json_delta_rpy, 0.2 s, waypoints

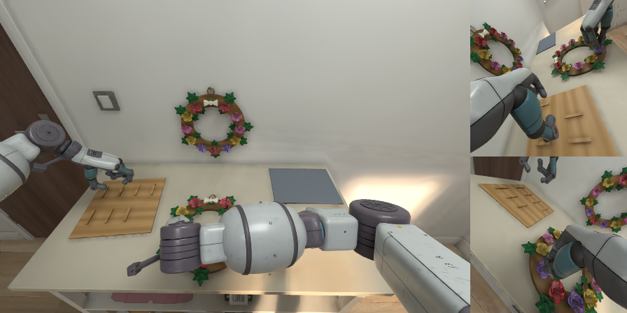R 493 164 72, 0 1 -100, 95 31 1, 0, tips 20 51 153, 25 64 155, 9 54 86. L 692 438 145, 0 0 -100, -35 94 0, 31, tips 24 -23 135, 24 -93 136, 8 -55 93. Base. Head 0 38. Camera 191 -1 672, 79 0 -62, 0 -100 0

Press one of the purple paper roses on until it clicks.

{"right": {"position": {"x": 0.9, "y": -0.2, "z": -17.0}, "rotation": {"roll": -0.5, "pitch": 0.4, "yaw": 0.0}, "thumb": {"thumb_x": 5.0, "thumb_y": 32.0, "thumb_z": -15.0}, "index": {"index_x": 7.0, "index_y": -32.0, "index_z": -16.1}, "middle": {"middle_x": 0.0, "middle_y": 0.0, "middle_z": -4.0}}, "left": {"position": {"x": 1.9, "y": 0.8, "z": -2.6}, "rotation": {"roll": 0.0, "pitch": 0.1, "yaw": 0.0}, "thumb": {"thumb_x": 0.0, "thumb_y": 0.2, "thumb_z": 0.0}, "index": {"index_x": 0.1, "index_y": 0.0, "index_z": -0.1}, "middle": {"middle_x": 0.0, "middle_y": -0.1, "middle_z": 0.0}}, "base": {"forward": -0.1, "left": -0.1, "turn_left": 0.0}}
